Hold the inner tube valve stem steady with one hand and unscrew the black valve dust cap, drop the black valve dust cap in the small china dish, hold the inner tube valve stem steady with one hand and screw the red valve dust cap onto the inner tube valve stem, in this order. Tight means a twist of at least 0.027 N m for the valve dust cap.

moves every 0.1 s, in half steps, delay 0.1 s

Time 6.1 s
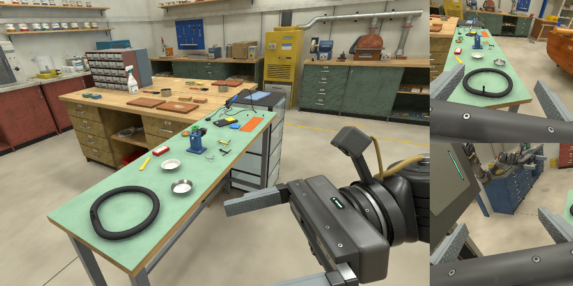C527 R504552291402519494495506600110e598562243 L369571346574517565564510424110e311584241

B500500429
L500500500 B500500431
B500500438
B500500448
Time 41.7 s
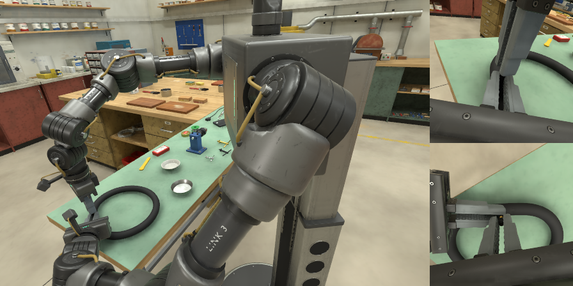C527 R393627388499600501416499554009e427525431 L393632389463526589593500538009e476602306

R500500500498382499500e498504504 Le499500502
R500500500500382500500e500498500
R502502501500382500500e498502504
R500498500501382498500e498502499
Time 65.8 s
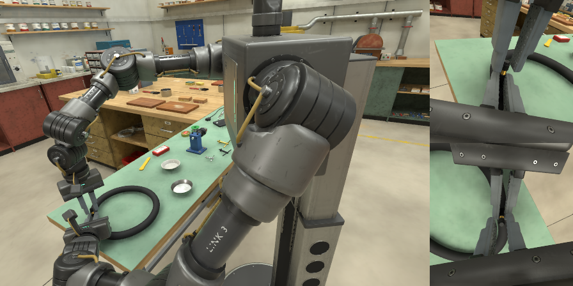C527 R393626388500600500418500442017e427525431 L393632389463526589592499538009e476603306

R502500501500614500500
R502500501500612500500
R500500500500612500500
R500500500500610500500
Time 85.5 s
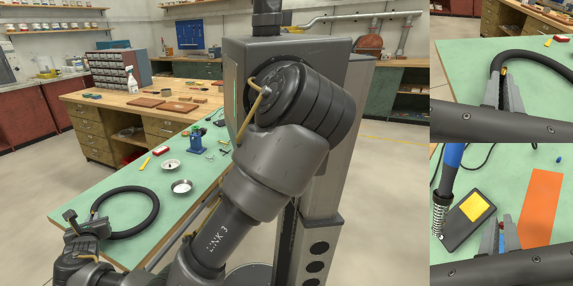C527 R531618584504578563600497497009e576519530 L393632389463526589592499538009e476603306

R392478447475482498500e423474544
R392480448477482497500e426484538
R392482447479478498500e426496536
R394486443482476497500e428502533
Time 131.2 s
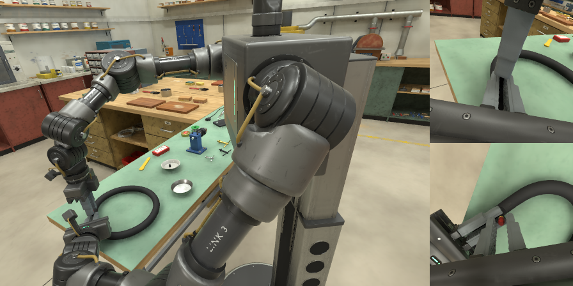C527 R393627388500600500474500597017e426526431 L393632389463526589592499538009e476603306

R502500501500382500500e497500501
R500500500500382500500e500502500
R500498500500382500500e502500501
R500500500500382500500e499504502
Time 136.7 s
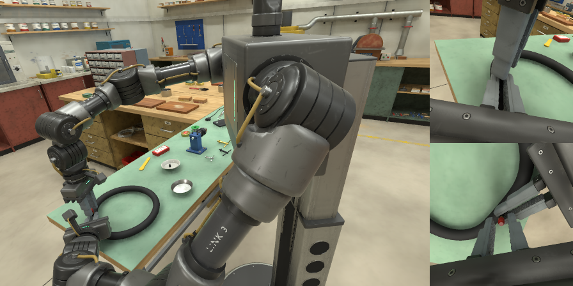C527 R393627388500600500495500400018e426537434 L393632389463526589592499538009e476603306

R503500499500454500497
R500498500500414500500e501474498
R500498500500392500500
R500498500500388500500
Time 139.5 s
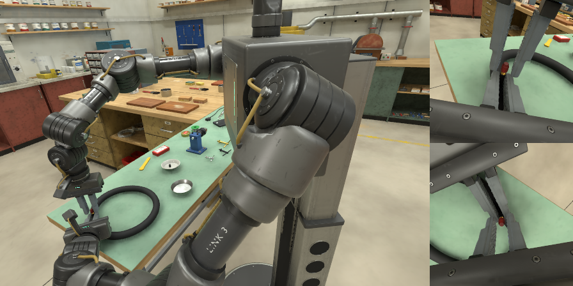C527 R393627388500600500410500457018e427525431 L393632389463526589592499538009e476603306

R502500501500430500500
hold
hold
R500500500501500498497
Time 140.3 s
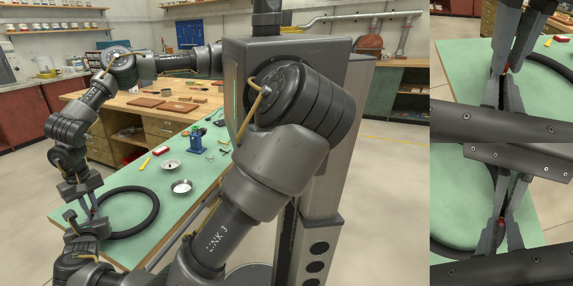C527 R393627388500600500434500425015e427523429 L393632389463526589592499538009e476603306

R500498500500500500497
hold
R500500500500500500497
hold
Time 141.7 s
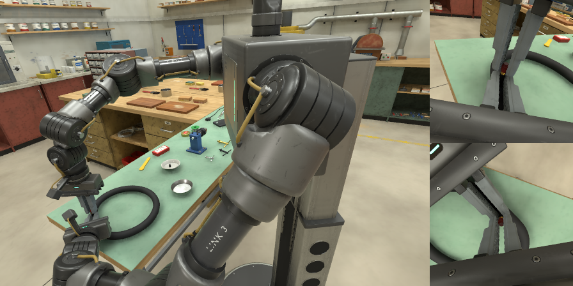C527 R393627388500600500401500517009e426531433 L393632389463526589592499538009e476603306

R500500500500616500500
R500500500500616500500e502518505
R500498500500616500500e502508505
R502498501500616500500e500502504
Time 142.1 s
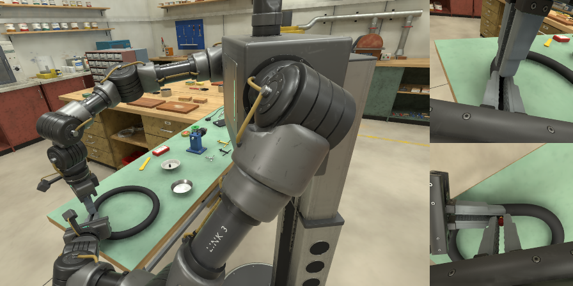C527 R393627388500600500437500578009e426535433 L393632389463526589592499538009e476603306

R503498499500616500500e501500503
R503500499500618500500e500500500
R501500498500618500500e502498501
R500500500500616500500e502498501
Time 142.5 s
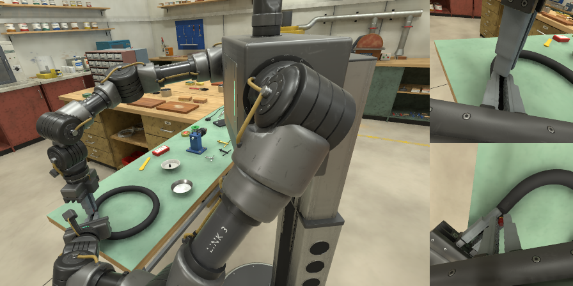C527 R393627388500600500526500597009e426535434 L393632389463526589593500538009e476603306

R500498500500616500500e502498501
R502498501500616500500e501498503
R502500501500616500500e501496503
R501500498500616500500e502500501
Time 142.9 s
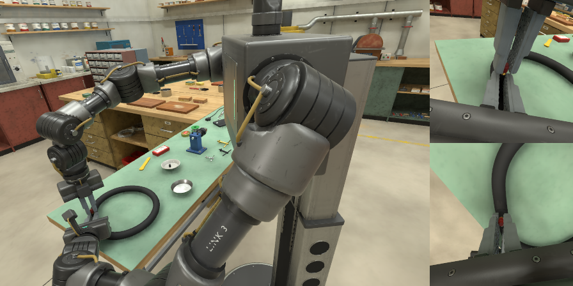C527 R393627389500600500583500556009e426535434 L393632389463526589592500538009e476602306

R501498498500618500500e502500501
R501500498500616500500e502500501
R500500500500616500500e502502501
R500500500500616500500e501504503
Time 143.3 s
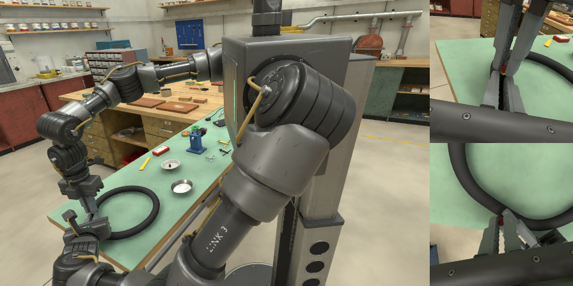C527 R393627388500600500597500477009e426535434 L393632389463526589592500538009e476603306

R500498500500618500500e501500503
R500500500500616500500e502498501
R500498500499618502500e500500504
R502500501500618500500
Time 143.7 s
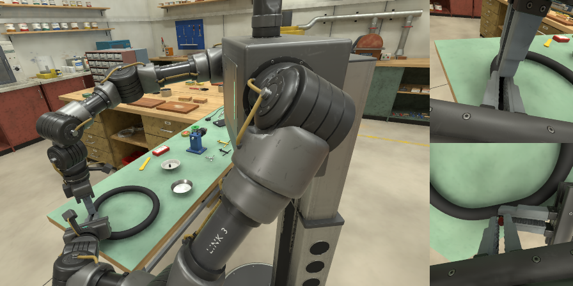C527 R393627388500600500550500413010e426535434 L393632389464526590593499538009e476603306

R502500501498610499500
R500500500498572499500
R500500500500530500500
hold
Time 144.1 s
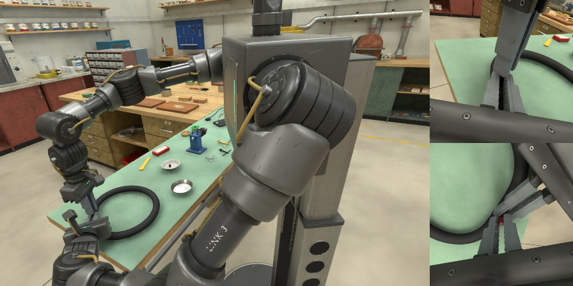C527 R393627388500600500481500402010e426539435 L393632389464526589593499538009e476602306

hold
hold
hold
R500500500500500500513 L500500500500500500515
L500500500500500500513
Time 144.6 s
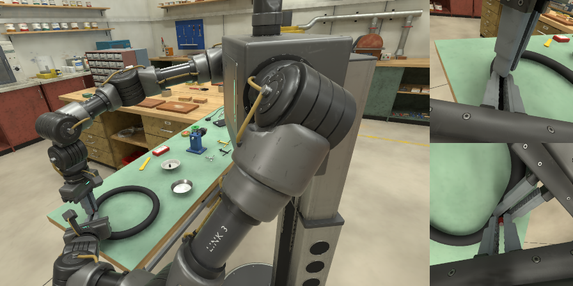C527 R393627388500600500479500402009e427539434 L393632389463526589592499538009e476603306

hold
hold
hold
hold
R500490500499496502500 L504494491498500499500
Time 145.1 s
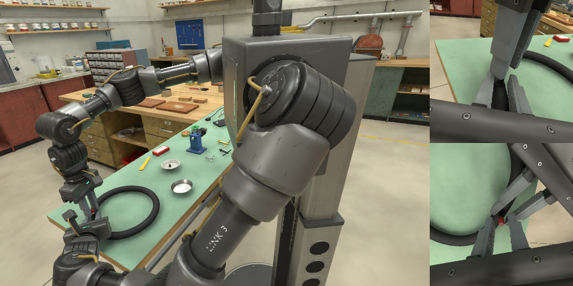C527 R393627388500600500479500402022e427539434 L393632389463526589592499538022e476603306

R502474501498490504500 L512486470492500499500e511496459
R504452502496484509500 L524472447490500498500e518492432
R507434503492476518500e487452568 L533460425489500495500
R512426507488470528500 L537454420491500496500
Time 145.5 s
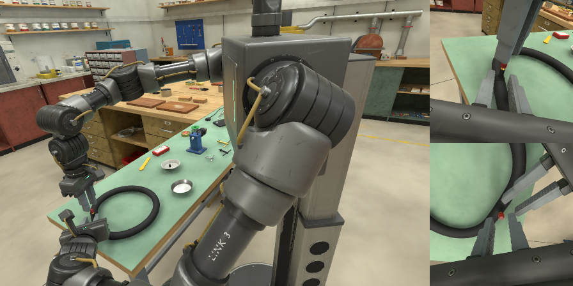C527 R394621388495600498487498401022e425536438 L396628382464531588592500538022e478602299

R515428511485470535500 L534452423
R515438511484474539500 L525464445498500499500
R514446508483476541500 L511482474
R513462505489482532500
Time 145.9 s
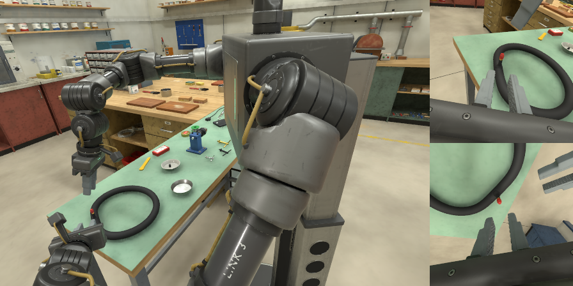C527 R396607390471595485509487401022e423527456 L402620368463535586592500539022e484598284

R507482503493492517500
hold
R501500498500500500500
hold
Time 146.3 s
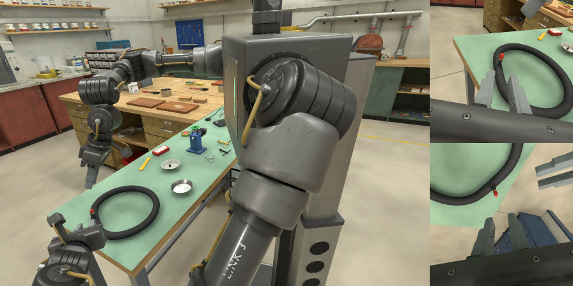C527 R398603391462590479516484403022e424526464 L402620368464534587592500539022e484598284

hold
hold
hold
hold
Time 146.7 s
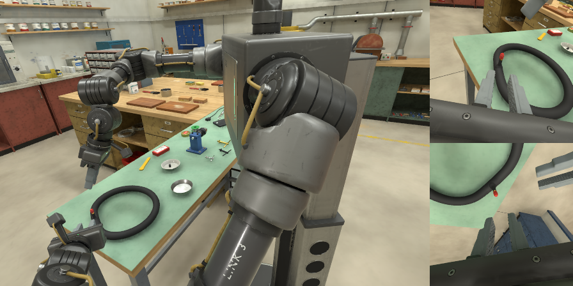C527 R398603391462590480516485403022e424526464 L402620368464534587592500539022e484598284

hold
hold
hold
hold
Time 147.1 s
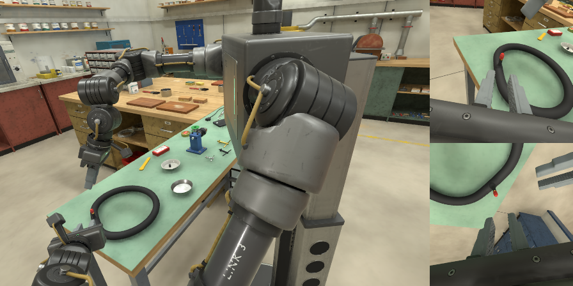C527 R398603391462590480516485403022e424526464 L402620368464534587592500539022e484598284

hold
hold
hold
hold
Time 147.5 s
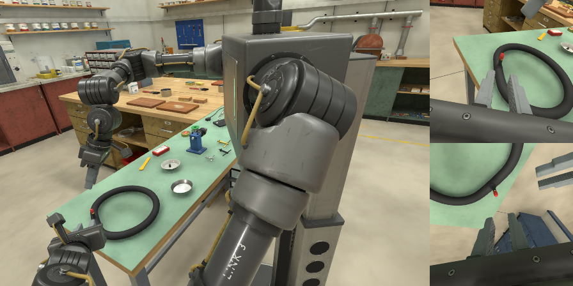C527 R398603391462590480516485403022e424526464 L402620368464534587592500539022e484598284

done
